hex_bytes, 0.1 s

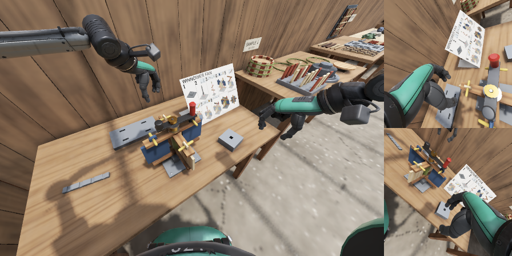R 260 301 274, -1 100 0, -69 0 73, 50, tips 15 14 124, 24 79 125, 6 79 125, -10 40 66, -22 39 59. L -148 260 420, 0 100 0, -23 0 -97, 52, tips 15 -13 124, 24 -80 125, 6 -81 125, -10 -40 66, -22 -39 59. Base. Head -3 41. Camera 592, 0 73 69, 100 -1 0

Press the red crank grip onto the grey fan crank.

8008008008008008007B28008008008008008008008008008008008008008008007EC89984180780070A742800800800800800800800800800800800800800800800800800800800800
